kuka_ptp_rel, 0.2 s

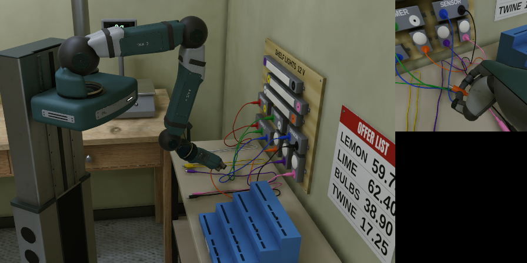R joints -44 75 122 -68 68, 358 340 79, -4 73 -68, 99 -7 -14, 0, tips 19 36 106, 19 56 107, 7 45 63. Torso joints 901. Base. Camera 879 -1002 854, -37 83 -41, 91 41 2

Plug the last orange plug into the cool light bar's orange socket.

PTP_REL {A1 1.77, A2 -9.72, A3 1.44, A4 13.20, A5 9.08}
SET_thumb({thumb_x -0.8, thumb_y -1.1, thumb_z 0.0})
